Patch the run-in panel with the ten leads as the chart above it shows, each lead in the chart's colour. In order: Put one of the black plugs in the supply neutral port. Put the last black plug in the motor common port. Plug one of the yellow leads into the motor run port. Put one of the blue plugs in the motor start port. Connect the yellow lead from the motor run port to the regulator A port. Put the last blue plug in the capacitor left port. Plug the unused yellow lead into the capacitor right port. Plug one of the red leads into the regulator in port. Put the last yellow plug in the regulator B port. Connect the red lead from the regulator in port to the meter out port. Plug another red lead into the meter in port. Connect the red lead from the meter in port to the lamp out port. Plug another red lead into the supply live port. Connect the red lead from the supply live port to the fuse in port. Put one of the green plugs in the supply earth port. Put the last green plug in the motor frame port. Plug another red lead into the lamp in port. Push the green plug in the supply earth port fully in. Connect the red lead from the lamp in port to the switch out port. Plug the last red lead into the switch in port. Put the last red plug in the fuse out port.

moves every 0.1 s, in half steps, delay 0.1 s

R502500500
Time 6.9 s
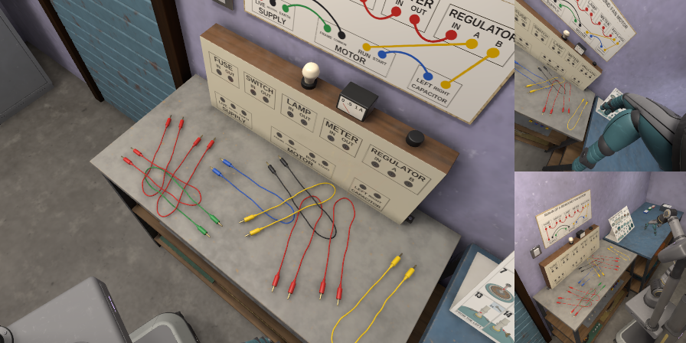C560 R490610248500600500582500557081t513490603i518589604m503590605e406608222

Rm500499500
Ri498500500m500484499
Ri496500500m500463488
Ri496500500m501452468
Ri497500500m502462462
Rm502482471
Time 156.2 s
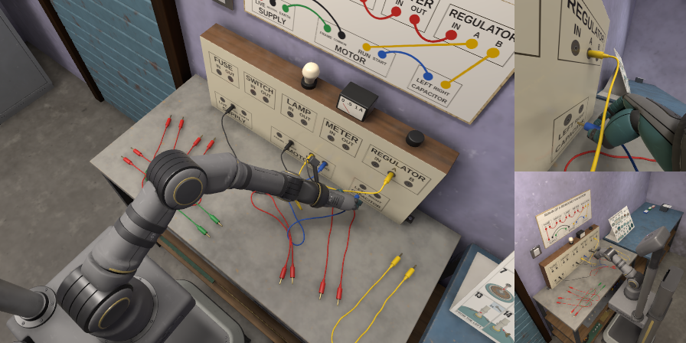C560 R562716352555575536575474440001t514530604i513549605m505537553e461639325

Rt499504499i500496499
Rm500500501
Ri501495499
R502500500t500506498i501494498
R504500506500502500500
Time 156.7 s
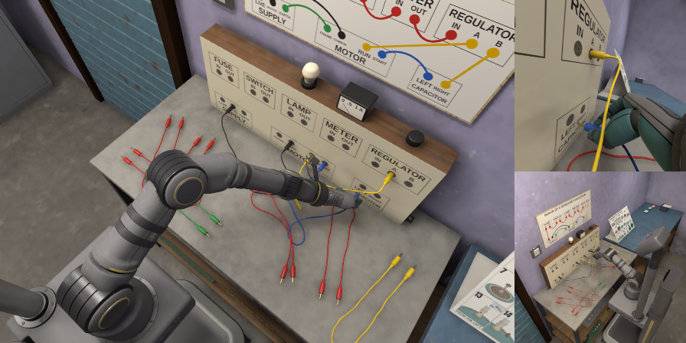C560 R562717353555575536575474440002t513529604i513550605m505537553e461640326

R507500512502504500500t500507498i501493498
R509500516
R511500516
R511500512
R508500508
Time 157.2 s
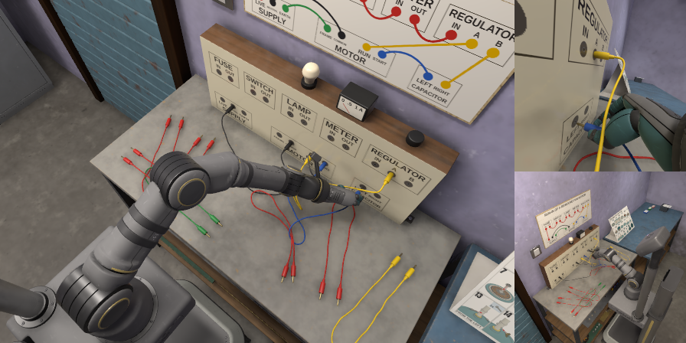C560 R564717355556575536574474438002t513529604i513550605m505537553e462641326

R504500506
R504500506
hold
R502500504
R502500504
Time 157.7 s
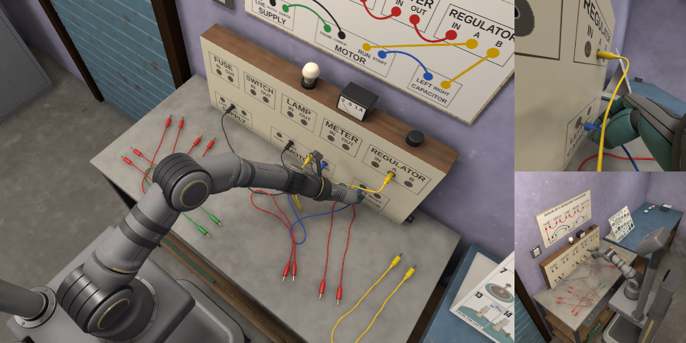C560 R565717356556575536574474438002t513529604i513550605m505537553e462643326

hold
hold
Rt500507498i501492498
Rt501509497i502491497
Rt501511497i502489496m500500499
Rt501513496i502486495
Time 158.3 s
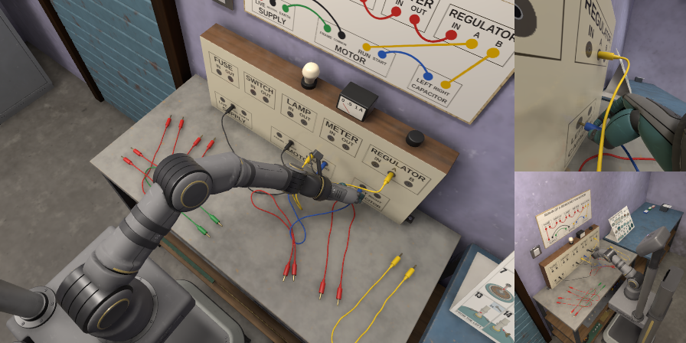C560 R565717357556575536574474438001t513529604i513550605m505537553e463643326

R504498502t501515495i502485494
R506498502
R508498502t502515494i503484494
R506500504
R502502506
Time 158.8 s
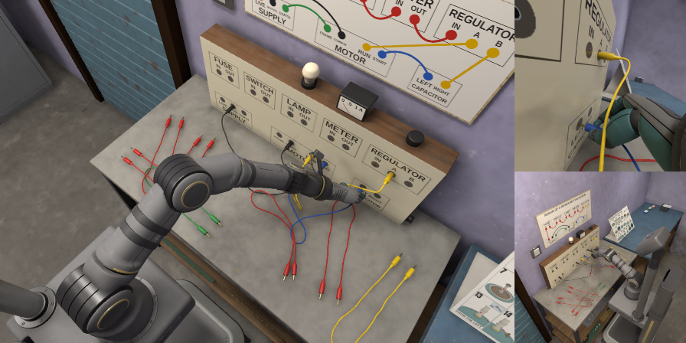C560 R565717357556575536574474438000t512530604i513549605m505537553e463643326

R500502508
R500500508
R502500506
R506502504
hold
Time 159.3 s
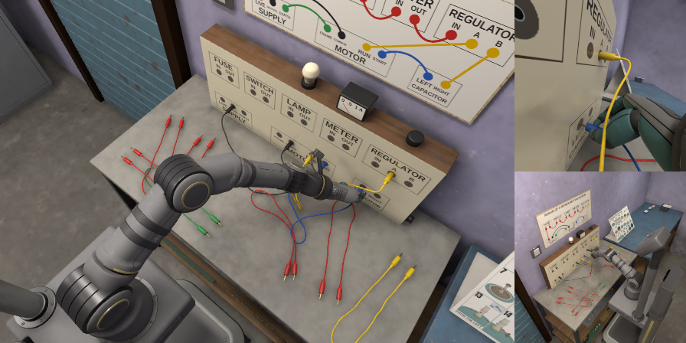C560 R565716357556575536574474438000t512531604i514549605m505537553e463643326

R504502504
R502500506
hold
hold
hold
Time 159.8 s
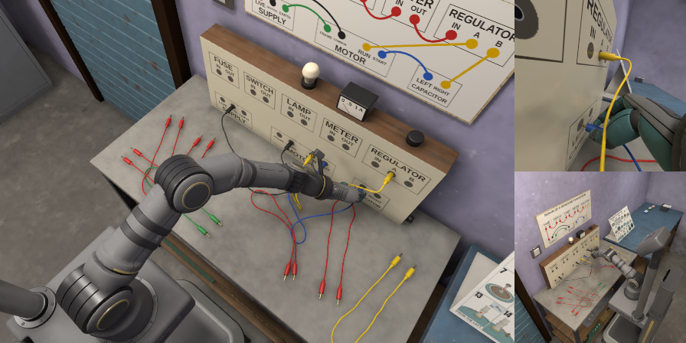C560 R566716357556575536574474438000t511531603i514549605m505537553e463643326

hold
R504502504
hold
R506502504
R504504506
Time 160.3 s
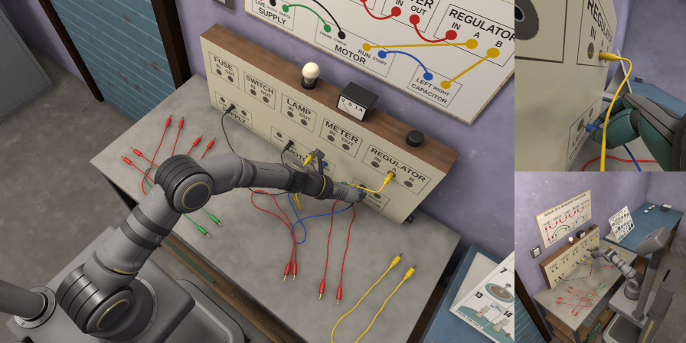C560 R566716357556575536574474438000t511531603i514549605m505537553e463644326

R502504508
R502504510
R502502510
R506502508
R506504506
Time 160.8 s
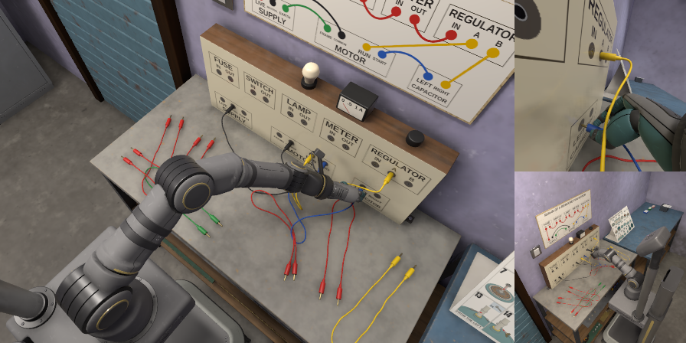C560 R566716357556575536574474438000t511531603i514549605m505537553e463644326

R506504506
hold
R504502506
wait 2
R496502498
R490502490
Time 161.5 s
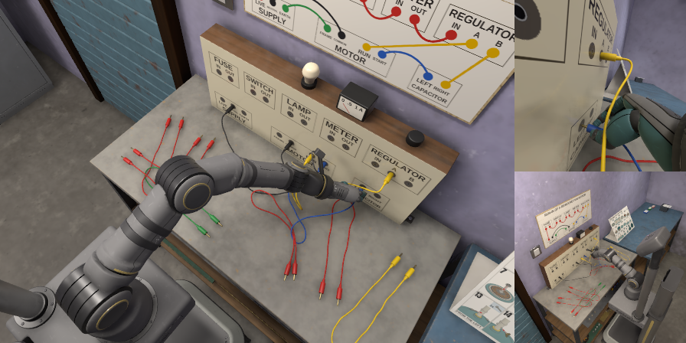C560 R566716357556575536574474438000t511531603i514549605m505537553e464644326

R485500489500500498500
R487500489502500498500
Rt501509497i501490496m500501500
Rt500504500i500497499
R498498498t500505499i500496498
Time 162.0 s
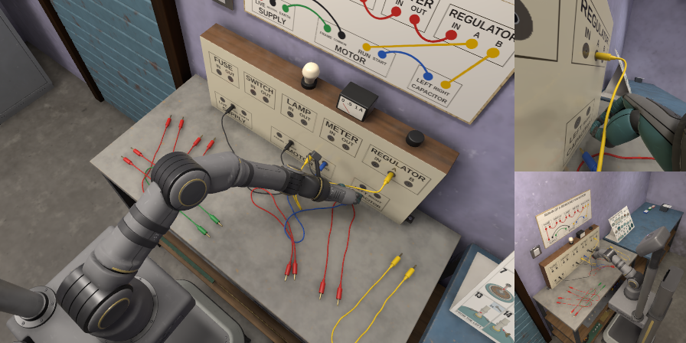C560 R564716356557574537574474438000t513535602i515543604m505538552e462642326

Rt500499502i499501502m500499510
Rt500500502
Rt500501501i500499501
R502500500t500504500i501495499
Rt500505500
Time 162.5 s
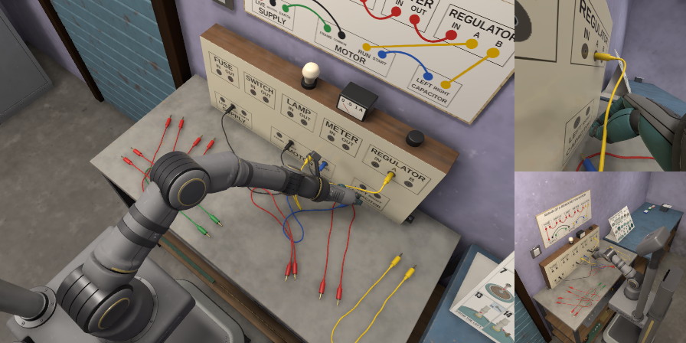C560 R564716356557574537574474438000t512534605i514545606m505537562e462642326

Rt500505500i501495499
R500500498t501506499i501495498
Rt501506499i501496499
Rt501510497i501491497m500500499
Rt502516494i502485494m500500497
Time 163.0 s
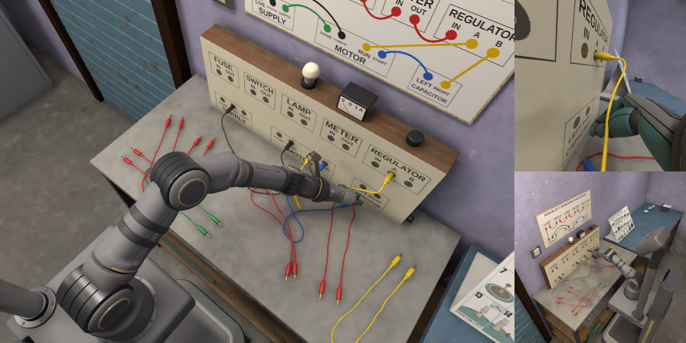C560 R564716356557574537574474438000t512536606i514545606m505537562e462642326

Rt502521492i503480491
Ri503480491m500500497
Rm500500497
Rm500500498
Rt506514495i502487494
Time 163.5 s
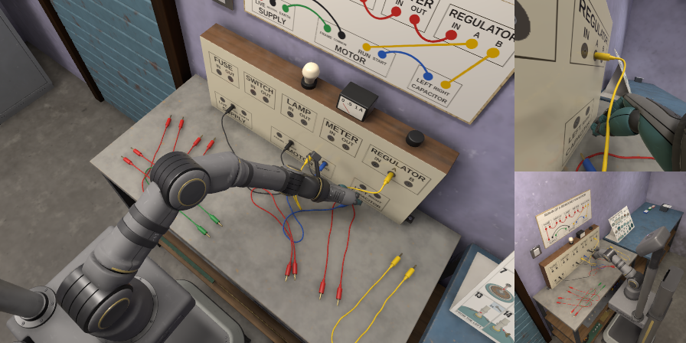C560 R564716356557574537574474438000t508538605i515541605m505538559e462642326

Rt505499499i499501499m500499501
Rt505485500i498516501m500499503
Rt504483500i498516500m500499504
Ri499514500
hold
hold
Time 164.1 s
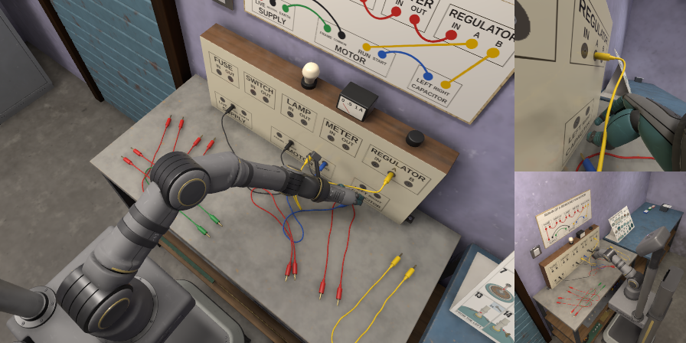C560 R564716356557574537574474438010t512524605i513556605m505537562e462642326

hold
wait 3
R500498498
R492486492
R483468483
R468450465
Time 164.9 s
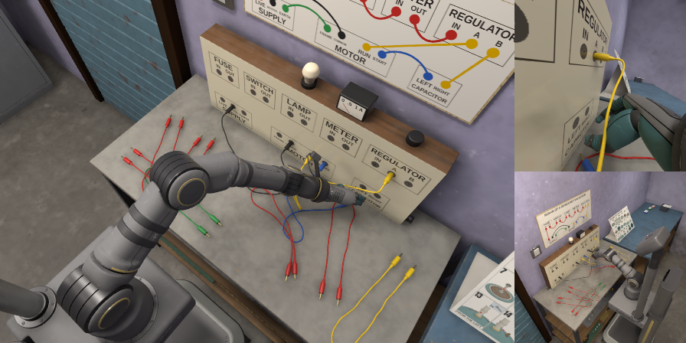C560 R563716355557574536574474438015t512520605i513559605m505537562e461641326

R455438446
R451442440
R457454442
R470472457
hold
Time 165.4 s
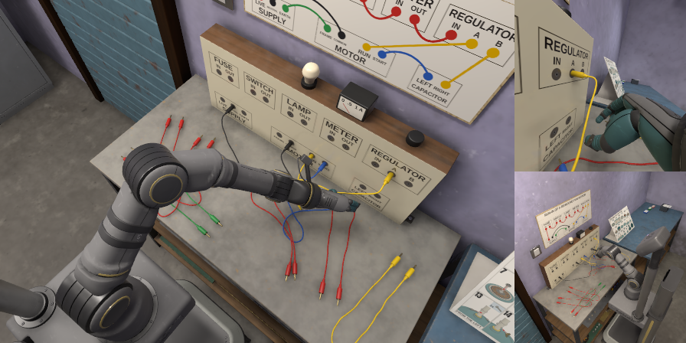C560 R555705345557574537574474438015t512520605i513559605m505537562e454628321

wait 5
R502498500
hold
hold
hold
R491508486504504502500
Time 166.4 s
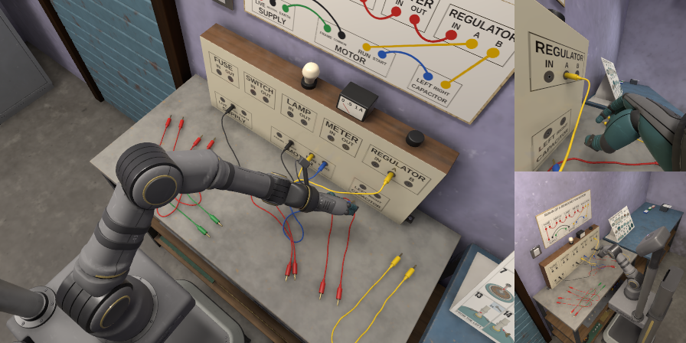C560 R554704343557574536574474438015t512520605i513559605m505537562e453625319

R483520475508510506500
R475544469512518509500
R475564475517524511500
R482580499519528513500
R493584522521528513500
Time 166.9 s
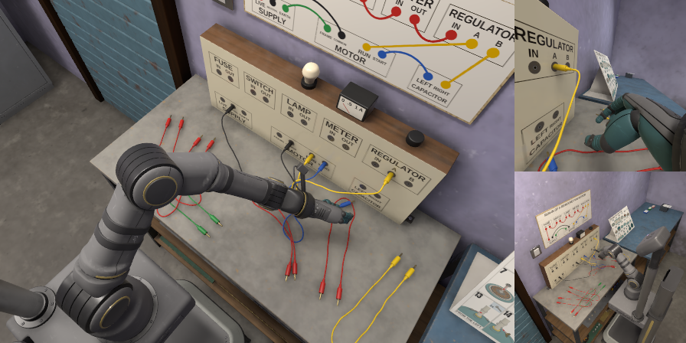C560 R551709339557574536570481431015t512520605i513559605m505537562e453626319

R506578546521526513500
R517570557519524513500
R523554555515520511500
R522538545510516510500
R515522527508510506500
